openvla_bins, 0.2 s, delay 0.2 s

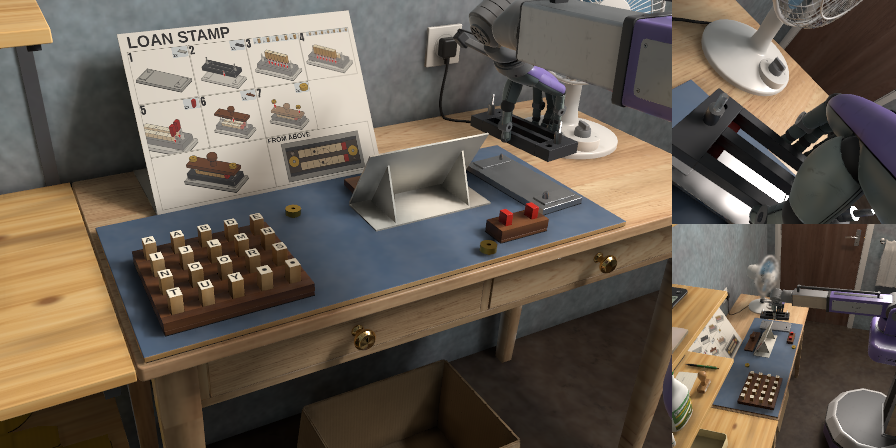R 318 -162 1179, -2 87 50, 84 -26 48, 60, tips 15 7 123, 21 82 123, 4 82 123, -13 82 119, -28 76 107. Base. Camera 566, 1 -87 -50

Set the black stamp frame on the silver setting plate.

128 128 128 128 128 128 124 128 128 128 128 128 128 128 128 128 128 128 128 128 128 128 128 128 128
